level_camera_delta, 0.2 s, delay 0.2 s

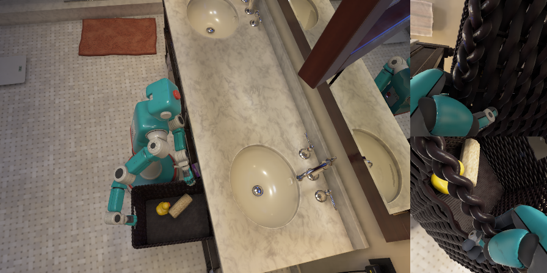R -230 1525 244, -5 100 -4, 99 6 14, 0, tips 9 44 74, 13 25 79, 3 23 77, -8 28 80, -18 32 72. L 60 1493 443, 44 87 -23, -3 27 96, 6, tips 10 -24 81, 13 -39 83, 3 -40 83, -8 -40 81, -18 -41 72. Camera 1679, 8 90 43, 100 -9 0

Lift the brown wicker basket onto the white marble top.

R497496500500501500500t505513490i499486490m500497498r500501500l500496499 L496499501476502497494t506466474i500520490m501510495r501506497l500503499
